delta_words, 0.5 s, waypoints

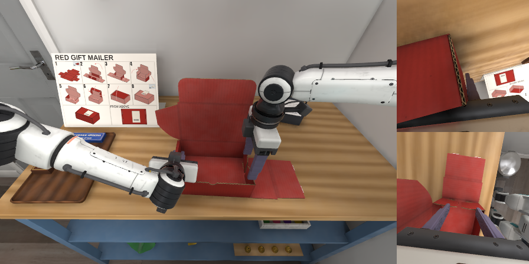R 155 431 317, 0 100 0, -6 0 -100, 80. L -71 490 396, -2 57 82, -99 -12 6, 17. Base. Head 0 44. Camera 1373, 0 69 72, 100 0 0

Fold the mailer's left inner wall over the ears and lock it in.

R right 2 down 12 near 1 tipaway 0 open 1 L left 2 down 7 tipleft 1 close 2 B500500500
